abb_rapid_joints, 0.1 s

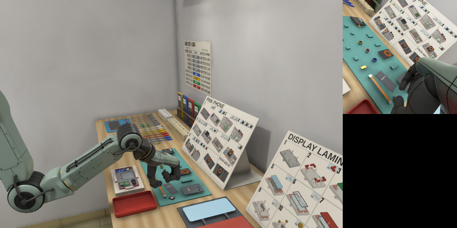R joints -12 5 115 15 -85 -21, 554 171 60, 2 1 -100, 80 60 2, 7, tips 22 37 128, 24 74 130, 8 53 89, -13 48 79. Torso joints 635. Camera 619 -724 603, -3 96 -29, 100 1 -5
MoveAbsJ [-11.8,5.4,114.6,15.0,-84.5,-21.5], vmax, fine, tool0;
g_MoveTo 6.8;
Set_thumb [22.2,37.4,128.4];
Set_index [24.1,73.9,130.4];
Set_middle [7.7,52.6,88.6];
Set_ring [-13.1,48.5,79.0];
Set_torso [635.3];

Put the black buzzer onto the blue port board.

MoveAbsJ [-9.2,7.6,110.1,20.3,-84.3,-29.3], vmax, fine, tool0;
g_MoveTo 6.3;
Set_thumb [22.2,38.4,128.4];
Set_index [24.1,74.3,130.1];
Set_middle [7.7,52.4,89.2];
Set_ring [-13.4,48.5,79.3];
